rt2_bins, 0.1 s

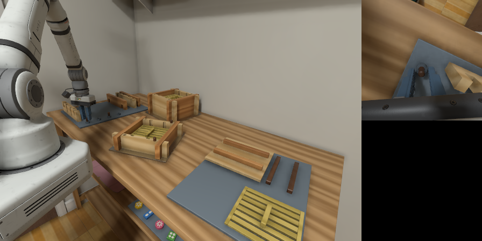R 480 256 40, 0 0 -100, -11 99 0, 24. Base. Camera -182 -508 413, 87 31 -39, 35 -94 2

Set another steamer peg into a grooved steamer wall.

0 128 128 128 128 128 128 255 128 128 128
